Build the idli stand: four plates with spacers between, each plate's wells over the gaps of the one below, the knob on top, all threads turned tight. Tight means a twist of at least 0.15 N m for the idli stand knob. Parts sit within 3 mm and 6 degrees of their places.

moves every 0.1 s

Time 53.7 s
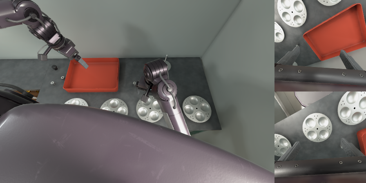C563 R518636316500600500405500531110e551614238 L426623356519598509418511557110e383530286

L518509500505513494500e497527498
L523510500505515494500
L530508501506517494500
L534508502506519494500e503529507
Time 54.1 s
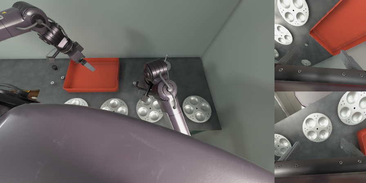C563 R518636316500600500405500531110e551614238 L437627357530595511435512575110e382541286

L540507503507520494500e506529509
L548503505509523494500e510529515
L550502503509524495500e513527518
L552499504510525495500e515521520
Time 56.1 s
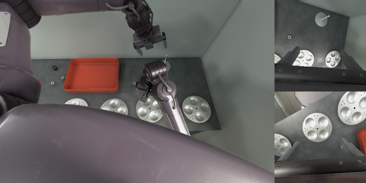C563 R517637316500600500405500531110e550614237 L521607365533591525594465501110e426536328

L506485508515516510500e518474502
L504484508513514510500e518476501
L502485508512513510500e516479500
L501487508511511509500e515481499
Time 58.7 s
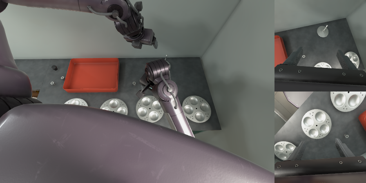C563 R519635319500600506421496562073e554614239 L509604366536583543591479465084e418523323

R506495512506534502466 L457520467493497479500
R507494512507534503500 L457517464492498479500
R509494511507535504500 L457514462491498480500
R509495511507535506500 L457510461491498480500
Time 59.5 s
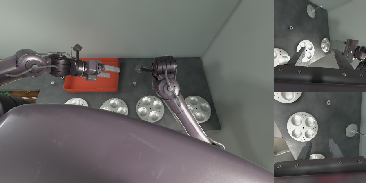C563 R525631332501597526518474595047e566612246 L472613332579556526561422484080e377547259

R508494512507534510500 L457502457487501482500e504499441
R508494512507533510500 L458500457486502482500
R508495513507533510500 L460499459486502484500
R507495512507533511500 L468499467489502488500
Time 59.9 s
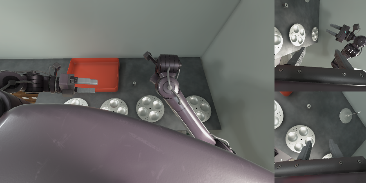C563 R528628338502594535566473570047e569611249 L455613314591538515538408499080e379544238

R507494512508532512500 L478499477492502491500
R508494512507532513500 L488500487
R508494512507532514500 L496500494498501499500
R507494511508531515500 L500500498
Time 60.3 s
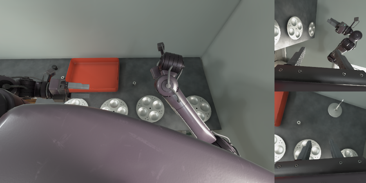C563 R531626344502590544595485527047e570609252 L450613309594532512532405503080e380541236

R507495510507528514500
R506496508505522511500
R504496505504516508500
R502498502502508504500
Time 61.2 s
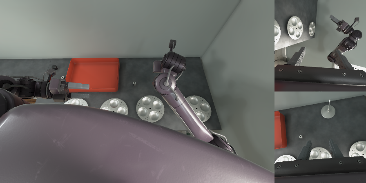C563 R533624348502587550600500495047e568609253 L450613309594533512533405503080e380541236

B501499509
B504496525
B507494542
B509493554
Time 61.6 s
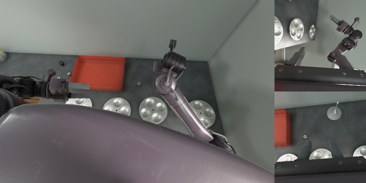C563 R533624348502587550600500495047e568609251 L450613309594533512533405503080e380541239

R501500499 B510492561
B511491564
B510491561
B508493552
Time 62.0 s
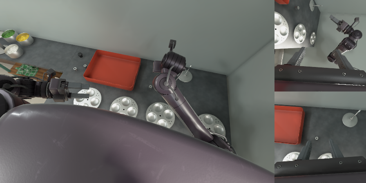C563 R533625348502587550600500495047e568609251 L450613309594533512533406503080e379541238

B506495539
B504497523
hold
hold
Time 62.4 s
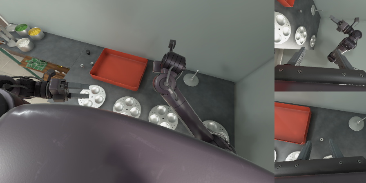C563 R533625348503587550600500495047e568609253 L450613309594533512532405503080e380541236

hold
hold
hold
hold
R501502499 L501501499
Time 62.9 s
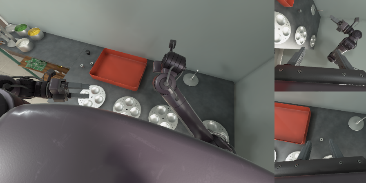C563 R533625348502587550600500495047e568609253 L450613309594533512533405503080e380541236

R501506499e499506501 L501506499e500507501
R500511498e501512502 L500511498e500513500
R500516498e501517502 L500516499e500518500
R501520499e498520500 L501520499e499521502
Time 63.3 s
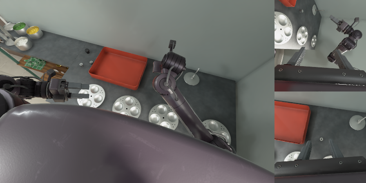C563 R533625348502587550600500495047e568609252 L450613309594533512533405503080e380541236

R501524499e495522498 L501524499e499522504
R501524499e494522497 L500525499e499521504
R500522499e497521499 L500522498e499521503
R500519499e499520501 L501519498e500521500
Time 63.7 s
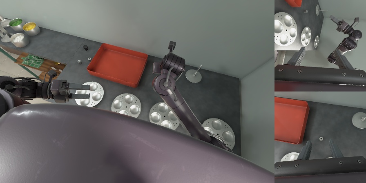C563 R533627348502587550600500495047e566610251 L450615309594533512532405503080e379541237

R501519498e499520501 L501519498e500521501
R501518498e500519502 L501518499e500520501
R500519499e499519501 L500519499e500520501
R501519499e500519501 L500519499e500520501
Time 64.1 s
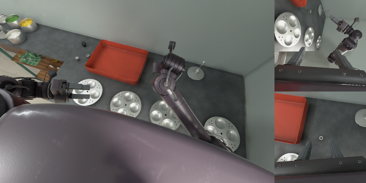C563 R533626348502587550600500495047e566610251 L450615309594533512532405503080e379542237

R501519499e499520501 L501519499e500520501
R500519499e499520501 L501519498e500520501
R500519498e500520502 L501518498e500520500
R501520498e499520501 L500520499e500521501
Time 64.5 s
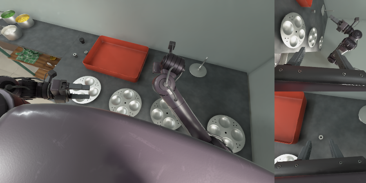C563 R533626348502587550600500495047e566610251 L450615309594533512532405503080e379541237

R501520499e499520501 L500520499e500521501
R500520499e499520501 L501520499e500521501
R500519499e500520501 L501519499e500521501
R501519499e500520501 L501519499e500521501
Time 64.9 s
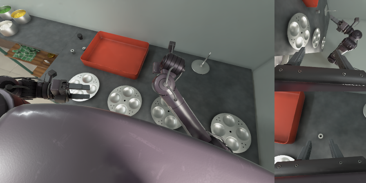C563 R533626348502587550600500495047e566610251 L450615309594533512532405503080e379541237

R501519499e500520501 L500519498e500521500
R501518499e501519502 L500518498e500521500
R501514499e503518505 L501514499e500520498
R500509499e504513505 L501510499e501515498
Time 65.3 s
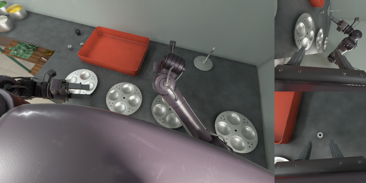C563 R533625348502587550600500495047e567610252 L450614309594533512532405503080e380541237

R500504499e502506503 Le500507500
hold
R501500498
hold
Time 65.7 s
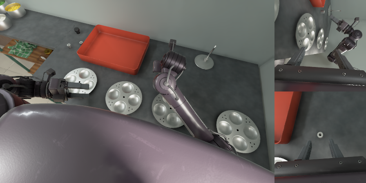C563 R533624348502587550600500495047e568609253 L450613309594533512533405503080e380541236

hold
hold
hold
R501498502501497497500
R502495505502494494500
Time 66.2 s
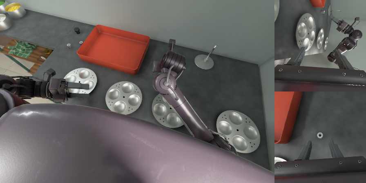C563 R533624349504586551600497498047e568609253 L450613309594533512533405503080e380541236

R503491509504490491500
R503487513505486487500
R503484516506483483500
R503481519508479479500
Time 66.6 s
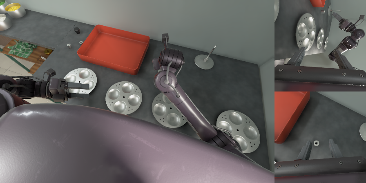C563 R534618355510580559595474520047e571607256 L450613309594533512532405503080e380541236

R502479522508476475500
R500475524508474471500e511488515
R499471526508471467500e512487516
R496470526509469463500e514486516
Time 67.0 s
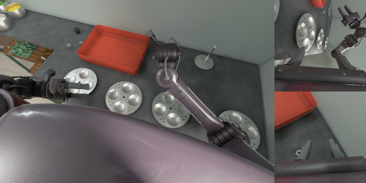C563 R534607367516565574557432547047e577602263 L450613309594533512533405503080e380541236

R493469526509468459500e515484516
R491468526508468456500e516481516
R488469525507467452500e517479516
R486472522507466448500e518477515
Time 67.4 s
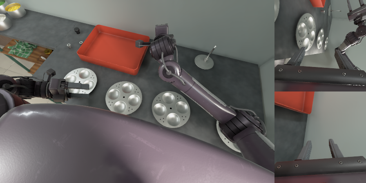C563 R529593378513543589473415545047e584593270 L450613309594533512532405503080e380541236

R485476519507467446500e519476514
R485481517506468444500e519473513
R486487515505468442500e518471512
R490493512505469440500e518470511
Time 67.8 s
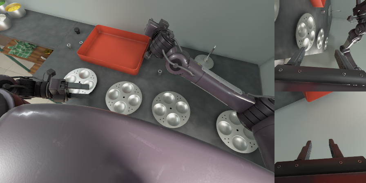C563 R522587386497529596404471506047e593581276 L450613309594533512532405503080e380541236

R495499509504470440500e518469509
R502504508503471440500e517467507
R510509506502472441500e516466505
R518514503500473442500e515467503
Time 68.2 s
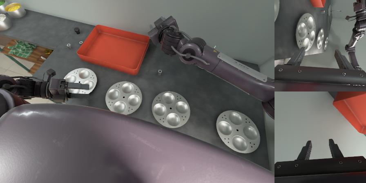C563 R524590390483533593426558466047e601566279 L450613309594533512532405503080e380541236

R526515500499475444500
R534515498497475447500
R541514496495476450500
R548513493494477453500
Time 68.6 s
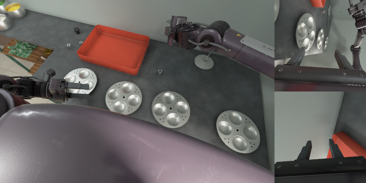C563 R540597389483551584505586449047e607551279 L450613309594533512532405503080e379541236

R553511490492478457500
R555507487490480460500e508474493
R555503485489482464500
R554501483488483469500
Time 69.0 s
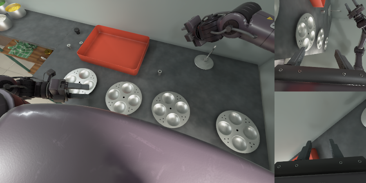C563 R564600384495570572565557450047e612538275 L450613309594533512532405503080e379541236

R552498480488484473500
R549496479488486477500
R545494479489488480500
R540493480489489483500
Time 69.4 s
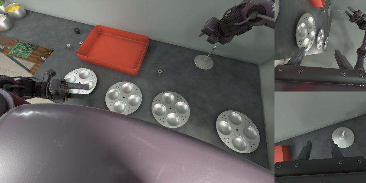C563 R585598376507581559589522460047e615530271 L450613309594533512532405503080e379541236

R534493481490491487500
R528493482492493490500
R523495484493495492500
R518495488494496494500
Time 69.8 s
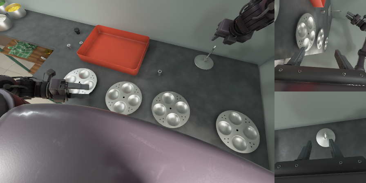C563 R597596369514586550595504468047e616525268 L450613309594533512532405503080e379541236

R512496492496497496500
R506498495
R502499497499500499500
hold
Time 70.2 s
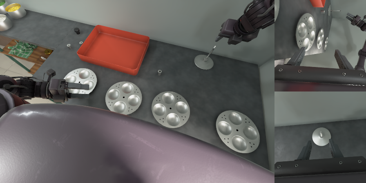C563 R599595368515587547595500470047e616524267 L450613309594533512533405503080e379541236

hold
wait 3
R501499498
R501499497
hold
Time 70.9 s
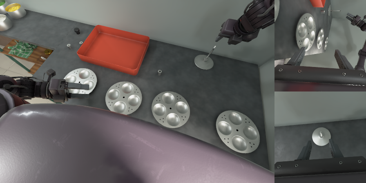C563 R599595367516587547595500469047e617524267 L450613309594533512533405503080e379541236

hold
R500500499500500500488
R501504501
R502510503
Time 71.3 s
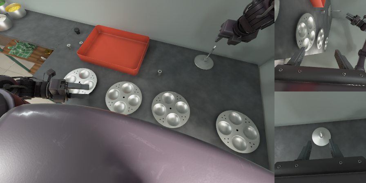C563 R599596368516587547595500469046e616524267 L450613309594533512532405503080e379541236

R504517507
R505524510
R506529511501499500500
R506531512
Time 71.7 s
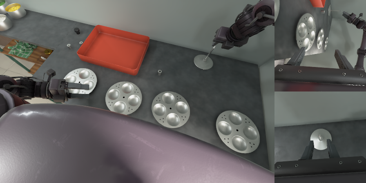C563 R601608373515587548595500470035e615529271 L450613309594533512533405503080e379541236

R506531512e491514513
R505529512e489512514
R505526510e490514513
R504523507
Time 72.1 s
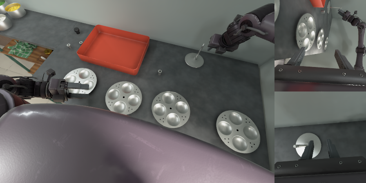C563 R603620378515587548595500470035e611534276 L450613309594533512533406503080e379541236

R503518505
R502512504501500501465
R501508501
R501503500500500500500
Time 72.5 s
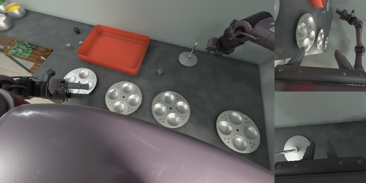C563 R604626380515587548595500470021e609538278 L450613309594533512533405503080e379541236

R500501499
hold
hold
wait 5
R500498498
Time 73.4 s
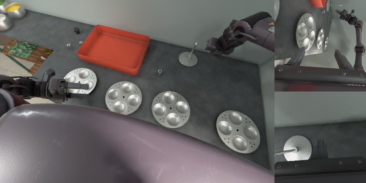C563 R604626380515587548595500470000e609538278 L450613309594533512532405503080e379541236

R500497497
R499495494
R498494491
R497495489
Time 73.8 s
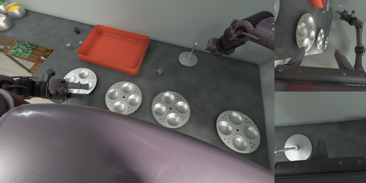C563 R603624378515587548595500470000e610537277 L450613309594533512532405503080e379541236

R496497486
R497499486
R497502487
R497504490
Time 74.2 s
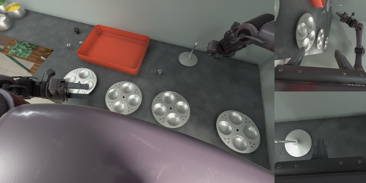C563 R602624373515587548595500470000e614536273 L450613309594533512532405503080e379541236

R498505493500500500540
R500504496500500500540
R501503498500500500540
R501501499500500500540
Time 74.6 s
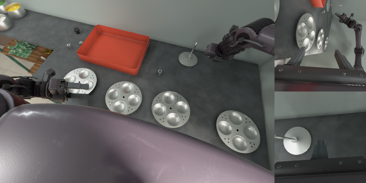C563 R601626371515587548595500470004e614537273 L450613309594533512533405503080e379541236

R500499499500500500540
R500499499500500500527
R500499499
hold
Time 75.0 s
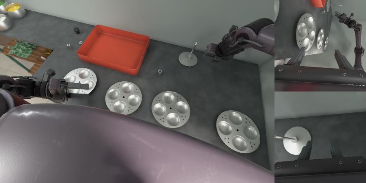C563 R601626371515587548595500470046e614537273 L450613309594533512532405503080e379541236

hold
R497497496
R491494494501499500500
R482492494501498500500
